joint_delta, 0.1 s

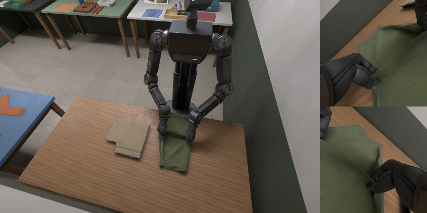R joints 21 13 -39 79 0 -58 47, 544 -84 18, 0 7 -100, 100 -7 0, 4, tips 14 28 105, 18 44 106, 4 46 105, -10 40 103, -23 41 92. L joints 30 20 -54 76 12 -52 48, 555 87 16, -1 -7 -100, -100 8 0, 3, tips 14 -23 105, 19 -39 105, 4 -39 105, -11 -39 102, -24 -40 92. Torso joints 842. Base. Camera 999 14 1045, -55 -15 -82, -20 98 -4

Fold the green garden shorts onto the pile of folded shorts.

R500503502511503489498496t501523491i498487495m500494498r501496498l500499500 L501504502510502493499497t501473491i497511494m500506497r500501500l500500500 B500500500
